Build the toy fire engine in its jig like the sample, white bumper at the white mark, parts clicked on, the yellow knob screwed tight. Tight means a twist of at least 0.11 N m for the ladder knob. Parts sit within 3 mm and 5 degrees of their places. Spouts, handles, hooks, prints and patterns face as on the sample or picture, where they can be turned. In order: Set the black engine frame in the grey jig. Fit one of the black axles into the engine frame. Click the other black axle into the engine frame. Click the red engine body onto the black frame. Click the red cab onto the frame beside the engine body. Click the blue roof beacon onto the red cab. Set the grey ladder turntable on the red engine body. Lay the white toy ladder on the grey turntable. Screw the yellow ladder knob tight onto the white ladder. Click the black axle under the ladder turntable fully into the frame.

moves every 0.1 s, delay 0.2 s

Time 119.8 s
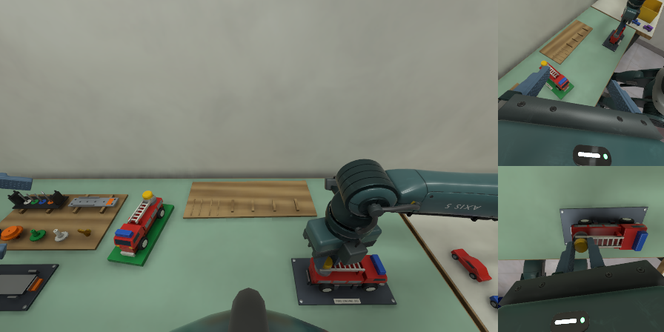C540 R546603298500600500600500502025e620548287 L426558294573557538542505410110e383574216 E500540

R501501500500557500500e501502499
R500501500500557500500
R500501500500556500500
R500501500500551500500
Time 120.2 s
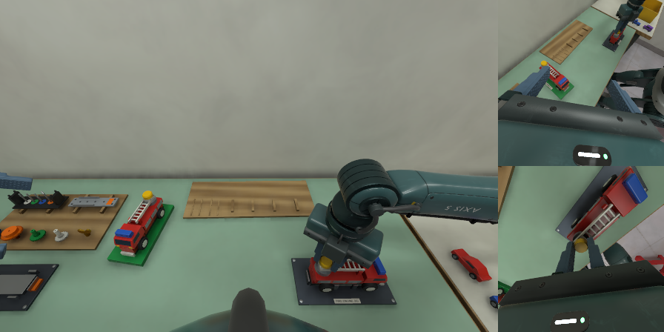C540 R546602298499600500570500428025e620549287 L426558294573557538542505410110e383574216 E500540

R500501500500540500500
R500501500500524500500e500499500
R500501500500510500500
hold
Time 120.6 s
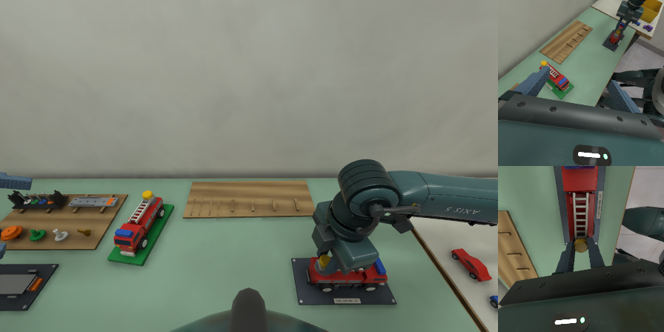C540 R546603297499600500511500401025e620550287 L426558294573557538542505410110e383574216 E500540

hold
R500501500500499500510
hold
hold
